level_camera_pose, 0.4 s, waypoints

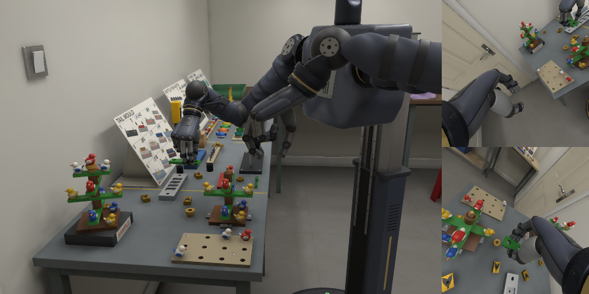R -104 397 1098, 0 100 0, -32 0 -95, 21, tips 15 27 124, 24 63 126, 7 62 126, -10 43 56, -22 42 51. L 92 242 706, 0 100 1, 98 0 -18, 28, tips 15 -25 124, 23 -68 126, 6 -69 126, -10 -40 66, -21 -39 59. Base. Camera 1374, -1 31 95, 100 3 0
R474599525500600500468500405021t500500500i500500500m500500500r500500500l500500500 L523560427500600501598500482028t500500500i500500500m500500500r500500500l500500500 B500500500

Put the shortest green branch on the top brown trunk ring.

R496593515500600500481500402007t502517495i499493498m499492497 L523561427500600500598500482028t500501500
